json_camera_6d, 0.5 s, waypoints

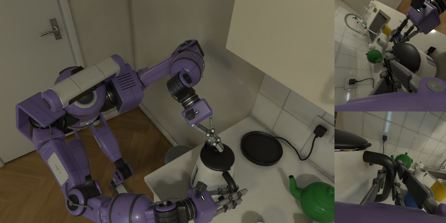R 226 271 843, 91 -15 38, 39 61 -69, 21. L 177 114 862, 55 84 -5, -82 54 20, 0. Camera 924, 1 -71 -70
{"right": {"position": [0.226, 0.271, 0.843], "rotation": [0.126, -0.776, -0.618, 0.386, 0.612, -0.690], "gripper": 0.021}, "left": {"position": [0.177, 0.114, 0.862], "rotation": [-0.192, 0.072, -0.979, -0.815, 0.544, 0.199], "gripper": 0.000}}

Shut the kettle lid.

{"right": {"position": [0.226, 0.271, 0.843], "rotation": [0.126, -0.775, -0.619, 0.388, 0.613, -0.688], "gripper": 0.000}, "left": {"position": [0.177, 0.115, 0.862], "rotation": [-0.191, 0.072, -0.979, -0.815, 0.543, 0.199], "gripper": 0.000}}
